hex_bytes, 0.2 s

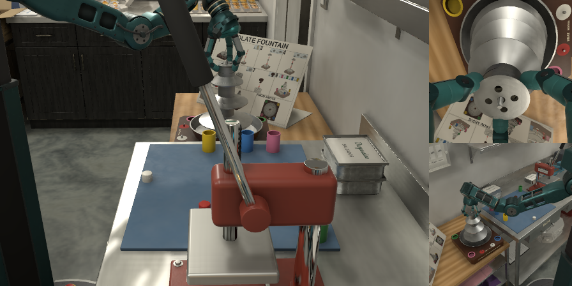R 38 405 1404, 9 100 2, -73 5 68, 46, tips 0 -29 152, 28 16 152, -28 16 152. Base. Camera 1458, 0 43 90, 100 0 0

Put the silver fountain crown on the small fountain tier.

7FE80180D800800800CAB8007AD81685283C81C79F83581E800800800
